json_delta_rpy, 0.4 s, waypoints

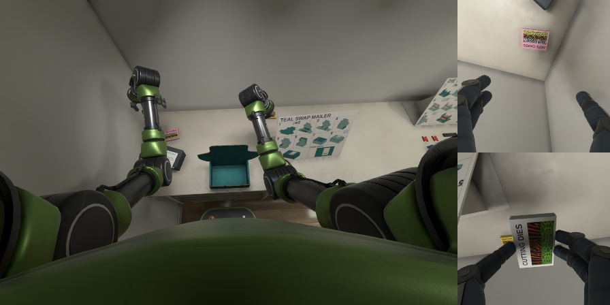R 600 -191 244, 24 -2 -97, 8 100 0, 50, tips 0 -32 145, 12 35 146, -12 34 147. L 648 346 307, 26 4 -96, -18 98 0, 117, tips 0 68 145, 12 -66 147, -12 -66 147. Base. Camera 93 -2 1007, 38 -2 -92, -6 -100 0

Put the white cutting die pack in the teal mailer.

{"right": {"position": {"x": -165.2, "y": -21.2, "z": -2.4}, "rotation": {"roll": -0.2, "pitch": -3.3, "yaw": 1.6}, "grip": 0.28, "thumb": {"thumb_x": 0.0, "thumb_y": 8.0, "thumb_z": -1.4}, "index": {"index_x": 0.0, "index_y": -4.4, "index_z": -0.4}, "middle": {"middle_x": 0.0, "middle_y": -11.4, "middle_z": -2.0}}, "left": {"position": {"x": 0.1, "y": -0.4, "z": 0.3}, "thumb": {"thumb_x": 0.0, "thumb_y": -0.5, "thumb_z": -0.1}, "index": {"index_x": 0.0, "index_y": -0.4, "index_z": -0.1}, "middle": {"middle_x": 0.0, "middle_y": -0.4, "middle_z": -0.1}}, "base": {"forward": 0.2, "left": 0.0, "turn_left": 0.0}}
